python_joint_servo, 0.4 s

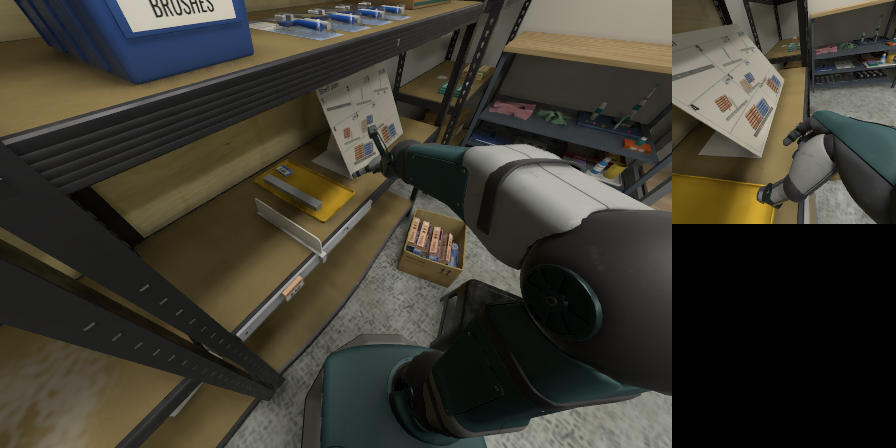R joints -6 -3 120 15 72, 584 91 729, 42 62 -66, 69 -69 -21, 47, tips 15 4 124, 15 89 126, 6 44 74. Torso joints 179. Base. Head 1 49. Camera 18 174 1129, 66 1 -75, 1 -100 0
arm.servo_j([-0.102, -0.061, 2.089, 0.257, 1.255])
arm.gripper.move(0.047)
arm.move_thumb(0.015, 0.004, 0.124)
arm.move_index(0.015, 0.089, 0.126)
arm.move_middle(0.006, 0.044, 0.074)
torso.move(0.179)
base.move(0.000, 0.000, 0.000)
head.move(0.011, 0.849)

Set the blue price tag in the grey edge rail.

arm.servo_j([-0.171, 0.013, 1.967, 0.333, 1.008])
arm.move_thumb(0.014, 0.004, 0.124)
arm.move_middle(0.006, 0.043, 0.074)
head.move(0.009, 0.849)
